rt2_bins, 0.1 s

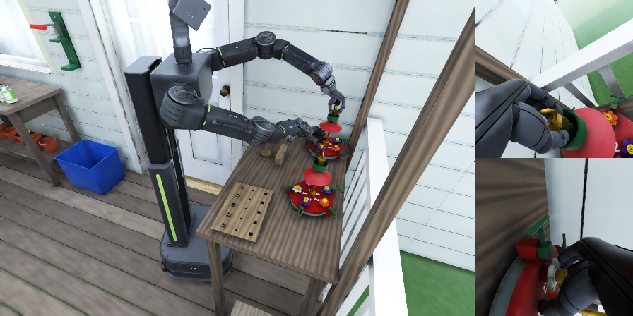R 652 154 49, 70 -12 -70, 23 97 5, 44, tips 9 13 104, 14 69 105, 3 69 105, -10 70 102, -23 71 92. L 689 137 230, -1 1 -100, -100 -9 1, 18, tips 13 -24 104, 20 -55 105, 5 -56 105, -8 -33 51, -18 -33 46. Base. Camera 318 -921 774, -6 78 -62, 100 7 0

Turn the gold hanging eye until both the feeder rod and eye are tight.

0 128 128 128 128 128 128 111 128 128 128 128 128 128 128 128 128 128 128 128 128 128 128 128 128 128 128 128 88 244 128 128 128 128 128 128 128 128 128 128 128 128 128 128 128 128 128 128
